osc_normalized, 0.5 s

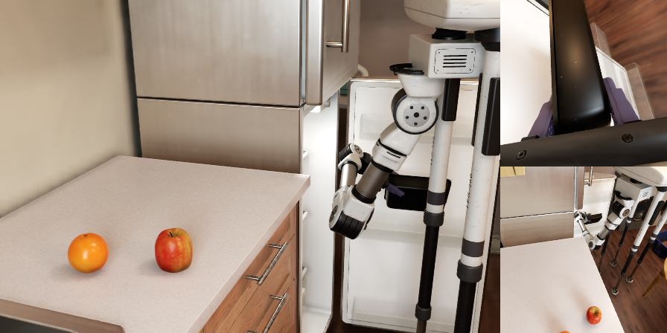R 152 -443 732, -80 -17 -57, 18 84 -51, 48. Camera 605 1398 1451, 3 -94 -33, -100 -3 -2

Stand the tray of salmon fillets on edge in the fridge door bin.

[-0.088, -0.192, -0.139, 0.008, -0.022, -0.059, 0.22]
